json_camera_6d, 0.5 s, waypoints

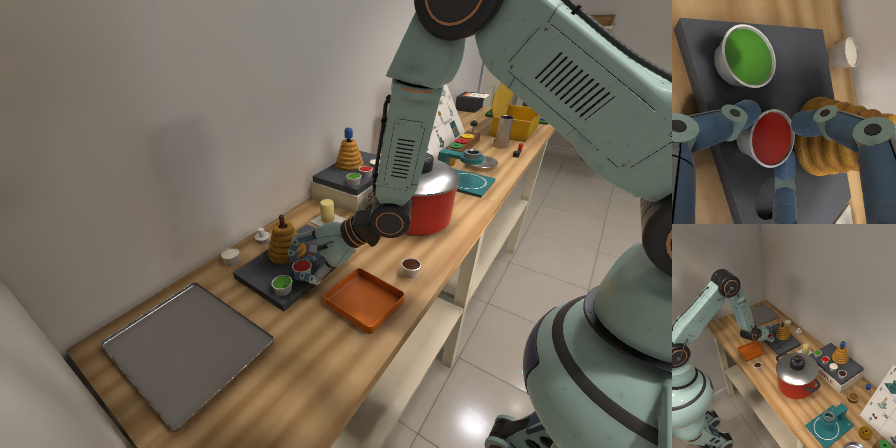R -82 88 767, -73 44 52, -11 -83 54, 33, tips 0 -28 146, 13 8 141, -26 16 147. Base. Camera 545, -5 -83 -55
{"arm": {"position": [-0.082, 0.088, 0.767], "rotation": [-0.672, -0.339, -0.659, -0.111, -0.833, 0.542], "gripper": 0.033, "thumb": [0.000, -0.028, 0.146], "index": [0.013, 0.008, 0.141], "middle": [-0.026, 0.016, 0.147]}, "base": [0.000, 0.000, 0.000]}

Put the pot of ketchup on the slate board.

{"arm": {"position": [-0.082, 0.091, 0.769], "rotation": [-0.671, -0.339, -0.659, -0.110, -0.834, 0.541], "gripper": 0.018, "thumb": [0.000, -0.026, 0.145], "index": [0.013, 0.008, 0.141], "middle": [-0.022, 0.012, 0.145]}, "base": [0.000, 0.000, 0.000]}
